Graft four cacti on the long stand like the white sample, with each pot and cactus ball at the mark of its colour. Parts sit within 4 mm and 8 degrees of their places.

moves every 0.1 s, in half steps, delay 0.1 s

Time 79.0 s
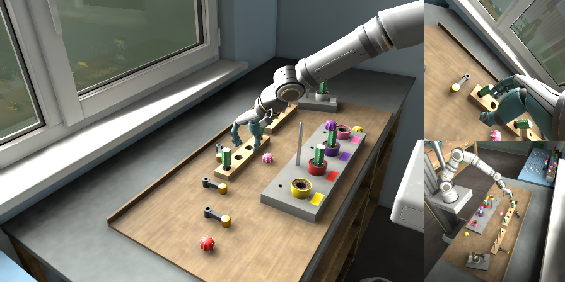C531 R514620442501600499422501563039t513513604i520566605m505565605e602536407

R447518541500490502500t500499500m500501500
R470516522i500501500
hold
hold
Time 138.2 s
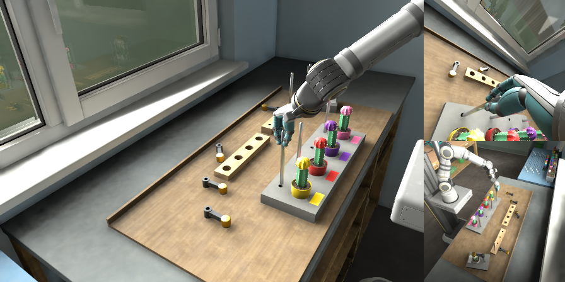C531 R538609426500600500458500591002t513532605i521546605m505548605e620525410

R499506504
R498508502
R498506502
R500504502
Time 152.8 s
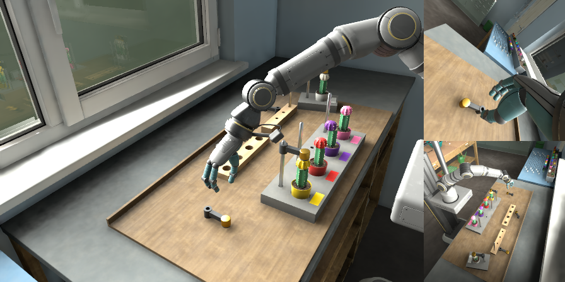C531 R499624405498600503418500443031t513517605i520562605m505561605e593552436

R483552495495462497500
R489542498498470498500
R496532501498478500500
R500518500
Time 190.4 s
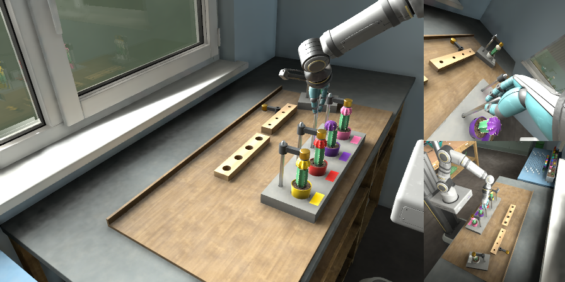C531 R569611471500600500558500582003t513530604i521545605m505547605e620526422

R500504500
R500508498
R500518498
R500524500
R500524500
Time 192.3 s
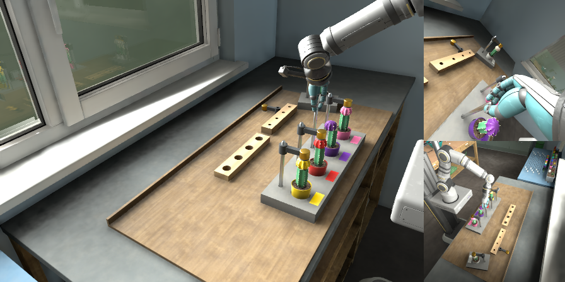C531 R569608472500600500558500582011t513526604i521549605m505551605e621525422

R474496615509500513500
R472512626511500512500e465526548
R472522626511500514500m500501500
R472526628511500514500
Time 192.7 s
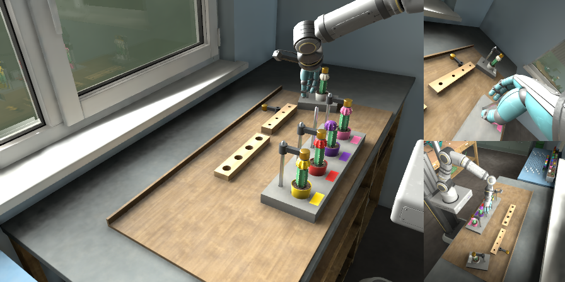C531 R565604488494600504558500582031t513518604i521561605m505561605e617528426

R472532626509498515500
R472534626511498514500
R474540624511498514500
R473542622511500514500
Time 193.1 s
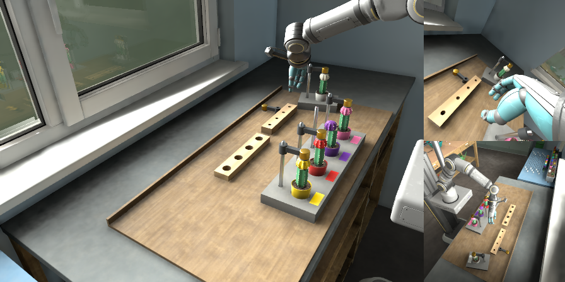C531 R560609509487599509558500582031t513517604i521561605m505562605e610535436

R475548619511500514500
R474554617511500514500
R474562613511498514500
R474570607509498515500
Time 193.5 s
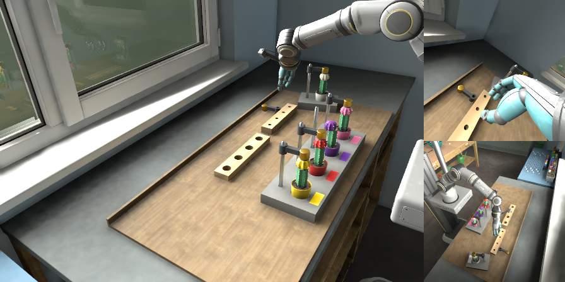C531 R555616529479597514558500582031t513517604i521561605m505562605e604546447

R480578592509498513500
R484582573509500513500
R491574547508500511500
R495560525
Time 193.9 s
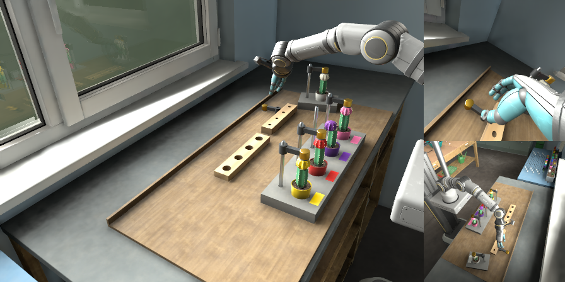C531 R551628545473594518557500582031t513517604i521561605m505562605e600563457

R498536511
hold
hold
hold
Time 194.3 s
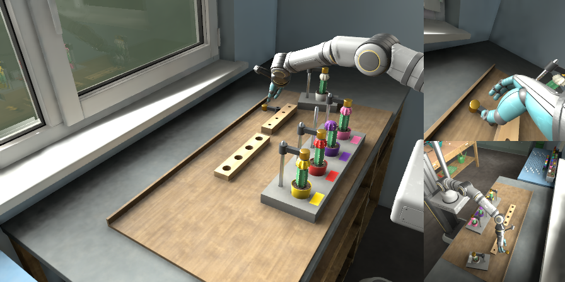C531 R550636549470593521557500582031t513517604i521561605m505562605e600570459

R500500500
hold
R500508500500500502500t500505500i499496500m500495500
R500522500
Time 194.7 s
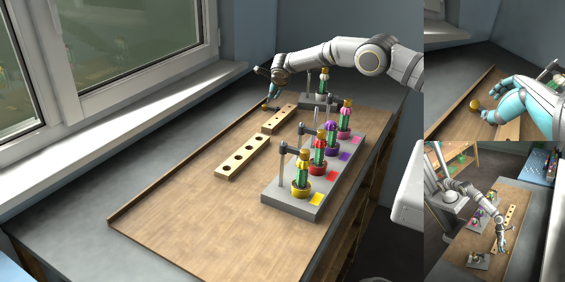C531 R550636549470593521557500582031t513517604i521561605m505562605e599570459

R500538502502500502500i500496500
R500546502t500504500i500496500m500495500
R500544500i500496500m500495500
R500534500t500504500i500496500m500495500
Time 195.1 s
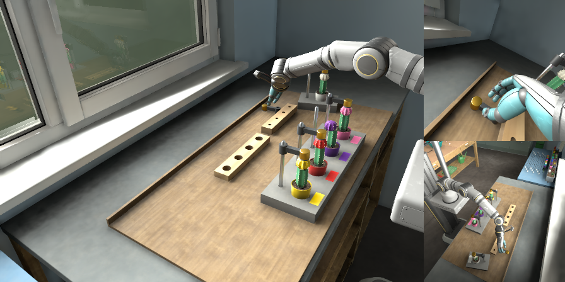C531 R550641549469593522557500582021t513522604i520557605m505556605e599572459

R500522500i500496500m500495500
R500512500t500504500i500496500m500495500
Rt500504500i500496500m500495500
Rt500504500i500496500m500495500
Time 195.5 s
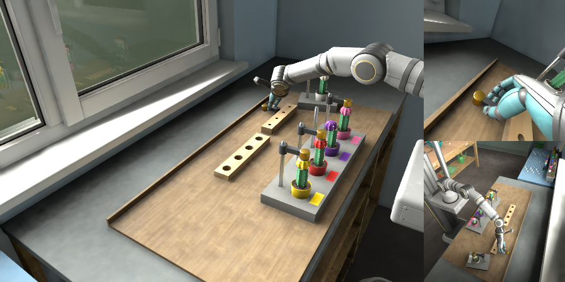C531 R550646549469593522557500582012t513526604i520552605m505550605e598576459

Rt500499500i500496500m500500499
Rt500502499i500499500m500499499
Rt500510497i499497499m500496498
Rt501518494i499494497m499492497
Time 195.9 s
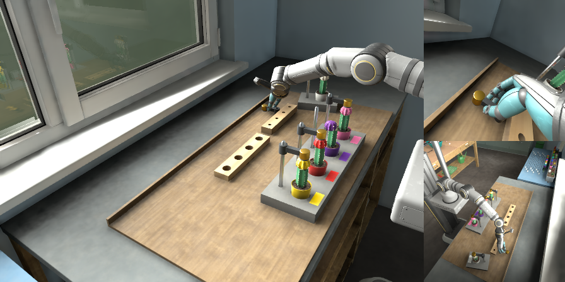C531 R550646549469593522557500582010t513526605i520549606m506548605e598576459

Rt502521492i498491496m499490495
Rm499490495
hold
hold
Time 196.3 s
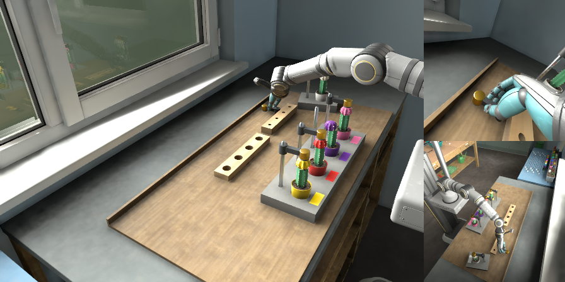C531 R550646549469593522557500582006t513529604i520548605m505548605e598576459

R502488502
R502476502498496500500
R502464502498486500500
R502458500500474500500
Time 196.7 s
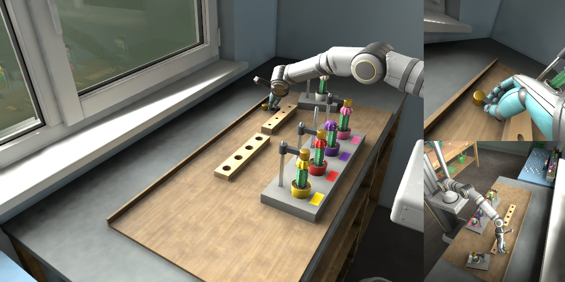C531 R550645549469593522557500582006t513529604i520548605m506548605e598575459

R503450495500464500500
R505446493500456500500
R506442489500452500500
R507442486500450502500
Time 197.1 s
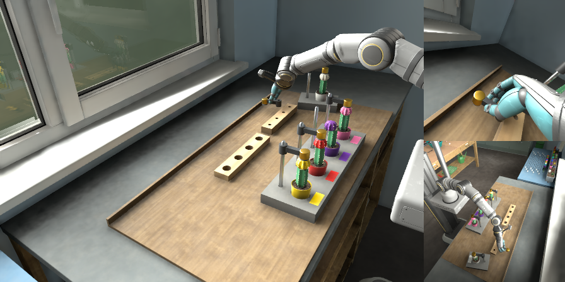C531 R550638548466593515541500591006t513529604i520548605m506548605e602564459

R508444480500452502500
R510448478500452502500
R509450474500452500500
R511452471500450500500
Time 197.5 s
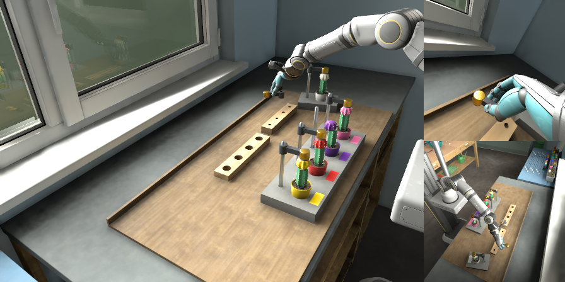C531 R551628545462592505514500599006t513529604i520548605m506548605e611553460

R510454467498450500500
R511456463498450502500e592480522
R513458461498450502500e592488522
R514460458500452502500e590496521
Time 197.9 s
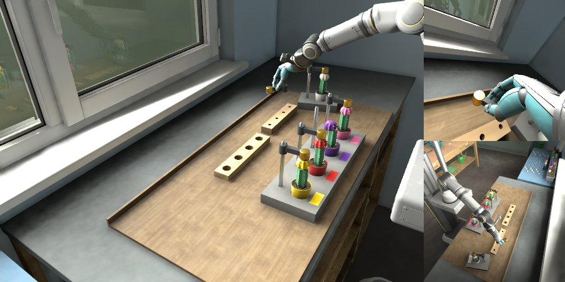C531 R553621539462592494486500599006t513529604i520548605m506548605e624548462

R514464456500452500500
R514466456498450500500
R513470455498450500500
R513472455498450502500
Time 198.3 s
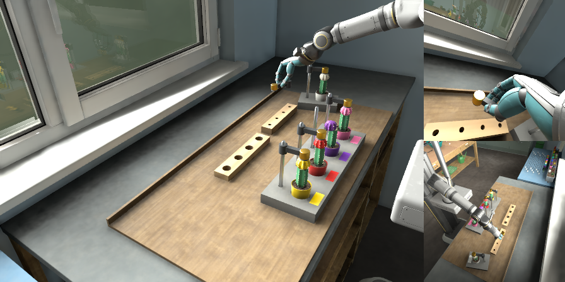C531 R555615532465593485459500591006t513529604i520548605m506548605e638547465

R513472453498450502500
R515474452498450502500
R515476450498450500500
R515478450498450500500
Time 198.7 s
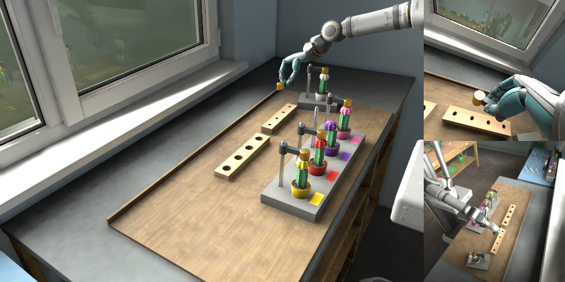C531 R558610524471592475434500575006t513529604i520548605m506548605e649551468

R512480449498452500500
R512482449498452500500
R512482449498452500500
R514484448498450500500
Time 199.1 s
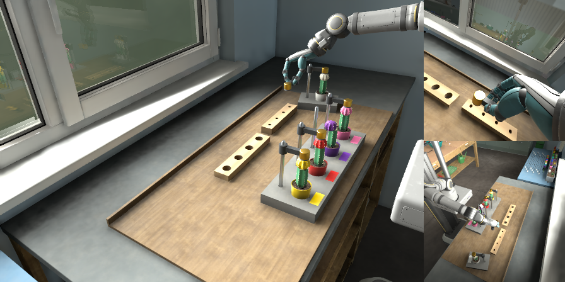C531 R560607515479592467416500554006t513529604i520548605m506548605e654555470

R514484448498450500500
R514486446498450500500e506524511
R514484446498450500500e502522510
R514486446498452500500e498520511
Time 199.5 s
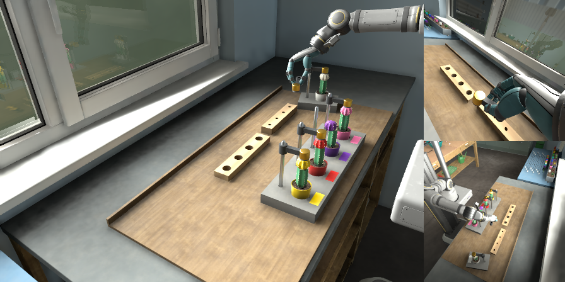C531 R563604506489592462404500528006t513529604i520548605m506548605e656558471

R514486446498452500500
R512488447500452500500
R512488447500450500500
R511490445500450498500
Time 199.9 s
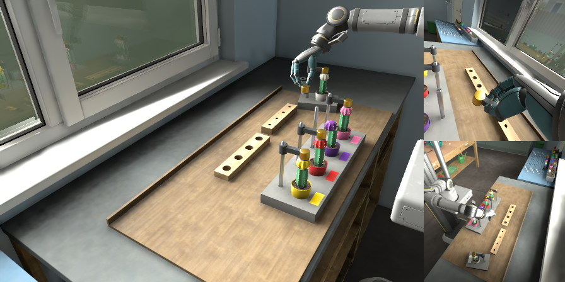C531 R566602497499592460400500500006t513529604i520548605m506548605e656561472

R513490444498450498500
R513492444498452498500
R513492444498452500500
R513492442498452500500
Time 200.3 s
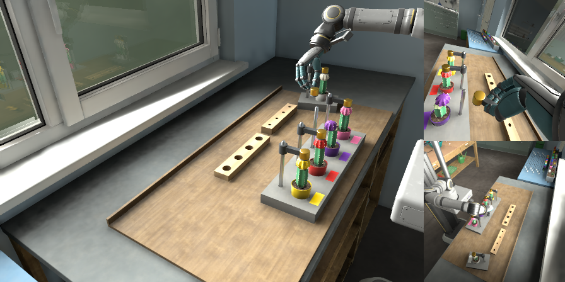C531 R569601488511592462404500472006t513529604i520548605m506548605e653562473

R513492442500450500500
R513494442500450500500e481508506
R513496442500450498500
R515498444498452498500
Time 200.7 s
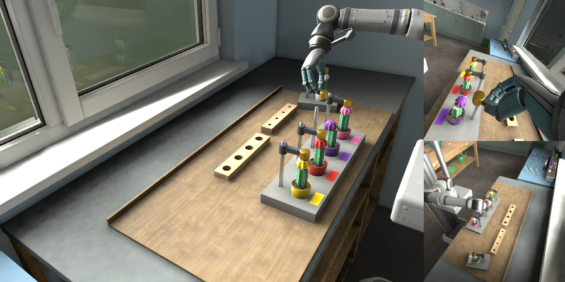C531 R571599478521592466416500446006t513529604i520548605m506548605e650562474

R514500446498454498500
R513504453498460500500
R509508464500468500500
R506510476500476500500
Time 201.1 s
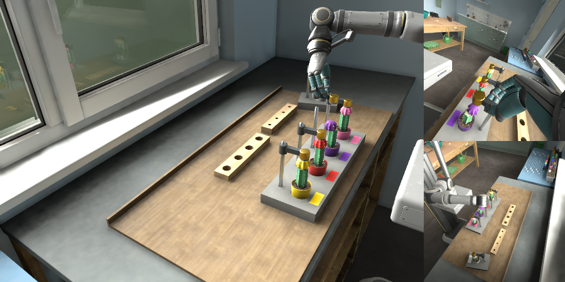C531 R574600469530591473433500425006t513529604i520548605m506548605e647563474

R502508489
R501504496500492498500
hold
R500500500
